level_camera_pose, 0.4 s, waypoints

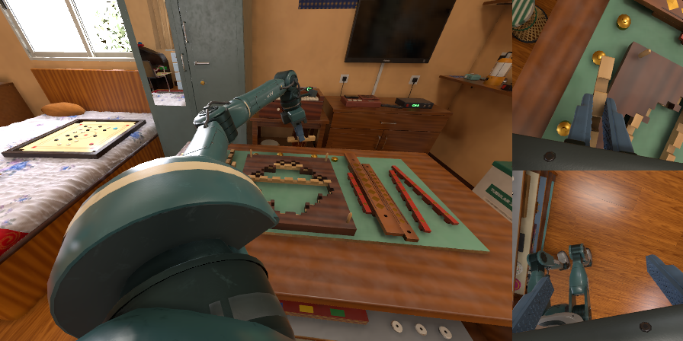R 427 88 -257, 0 100 0, 41 0 -91, 110. L 168 314 676, 36 93 5, 13 0 -99, 13. Base. Head 66 35. Camera 1230, 0 57 82, 100 0 0
R607522186500600500541500409110 L542578419536593505513500401013 B500500500 E500500

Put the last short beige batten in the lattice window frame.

L532578382535593492501491400007
